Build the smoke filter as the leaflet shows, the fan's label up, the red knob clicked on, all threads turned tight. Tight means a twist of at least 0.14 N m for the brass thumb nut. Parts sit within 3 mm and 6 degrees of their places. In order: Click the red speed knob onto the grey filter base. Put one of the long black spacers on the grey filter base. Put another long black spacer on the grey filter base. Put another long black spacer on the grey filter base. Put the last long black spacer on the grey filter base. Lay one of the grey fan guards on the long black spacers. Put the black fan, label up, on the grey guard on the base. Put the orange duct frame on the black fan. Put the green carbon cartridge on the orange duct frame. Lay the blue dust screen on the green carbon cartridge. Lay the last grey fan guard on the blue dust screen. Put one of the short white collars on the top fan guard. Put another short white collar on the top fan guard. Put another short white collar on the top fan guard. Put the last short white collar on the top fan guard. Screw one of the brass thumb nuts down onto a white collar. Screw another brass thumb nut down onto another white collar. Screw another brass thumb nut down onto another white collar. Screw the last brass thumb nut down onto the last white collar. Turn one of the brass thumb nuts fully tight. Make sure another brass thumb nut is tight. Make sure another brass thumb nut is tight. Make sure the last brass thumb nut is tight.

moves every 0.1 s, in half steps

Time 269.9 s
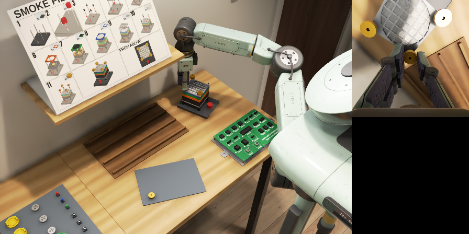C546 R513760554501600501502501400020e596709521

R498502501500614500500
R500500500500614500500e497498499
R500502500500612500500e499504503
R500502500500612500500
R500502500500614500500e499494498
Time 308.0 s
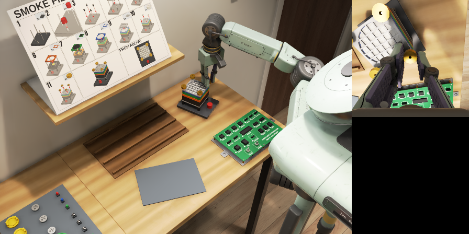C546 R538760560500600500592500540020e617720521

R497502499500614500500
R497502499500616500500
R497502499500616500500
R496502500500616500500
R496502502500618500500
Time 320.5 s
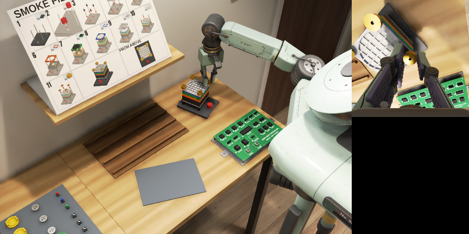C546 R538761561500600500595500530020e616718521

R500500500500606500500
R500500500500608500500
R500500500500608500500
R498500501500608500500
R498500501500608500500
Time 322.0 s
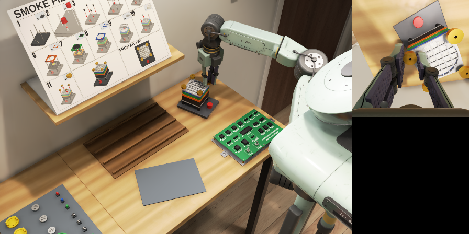C546 R537761560500600500415500448020e616710517

R499500503500608500500e501504502
R499500503500608500500e500500500
R499500503500608500500e501506502
R499500503502608499500
R499500503502610499500e499494498
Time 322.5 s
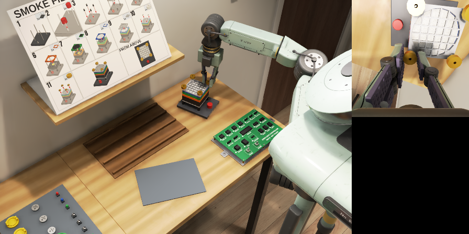C546 R537761560500600500409500541020e616710518

R499500503500608500500e501504502
R499500503500608500500
R499500503500606500500
R499500503502608499500e498480490
R499500503500602500500
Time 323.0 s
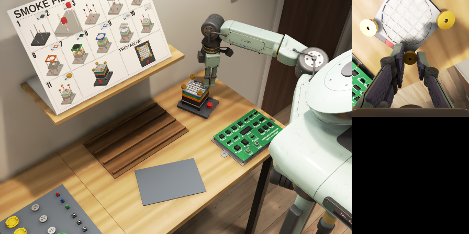C546 R537761560500600500492500600020e616708517

R499500503500564500500
hold
hold
hold
R499500503501454502510
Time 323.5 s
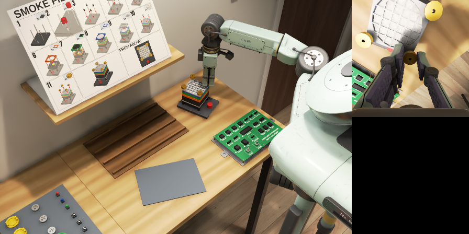C546 R537761560500600499512500599020e615706516

R498500501501408502507
R498500501502386499500
R500500500502384499500
R500500500500382500500
R500500500500384500500
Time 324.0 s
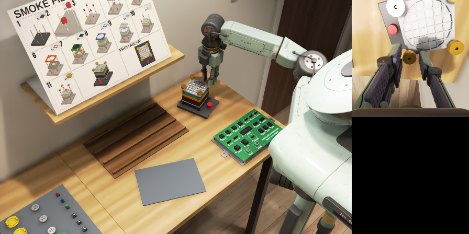C546 R537761561500600500420500560027e616712518

R500500500500382500500
R499500498500384500500
R500500500500386500500
R499500498500386500500
R500500500500384500500
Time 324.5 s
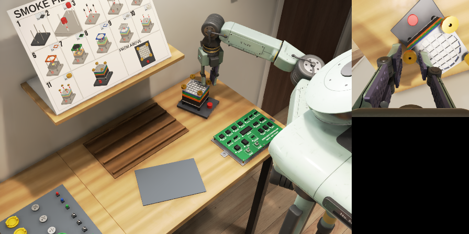C546 R537761561500600500405500470027e616718521

R500500500500386500500
R500502500500386500500e500500500
R500500500500386500500
R502500499502386499500
R500500500500388500500e501508502
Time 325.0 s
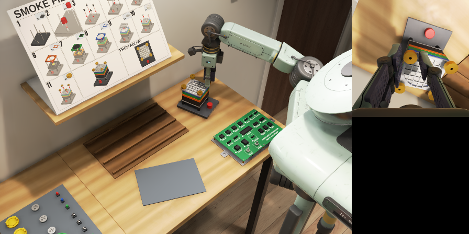C546 R537761560500600500488500401027e616721521

R500500500500386500500e503490497
R500500500500386500500
R502500499500384500500
R500502500500384500500e500500500
R501500502500386500500e500488496
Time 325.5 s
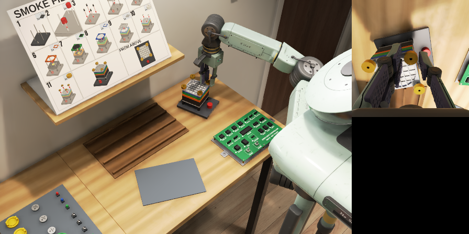C546 R537761560500600500579500439027e616721521

R501498502500386500500
R500500500500384500500
R500502500500386500500e502496499
R500500500500386500500
R500498500500386500500e500500500
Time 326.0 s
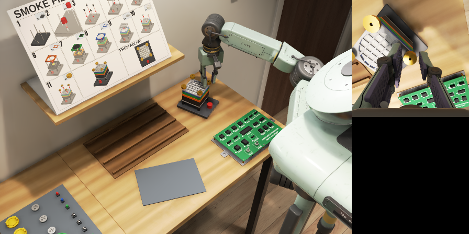C546 R537761561500600500593500536027e616720521

R498500501500402500500
R501502502500428500488
R500500500500486500500
R500500500500540500500
R500498500502578499500
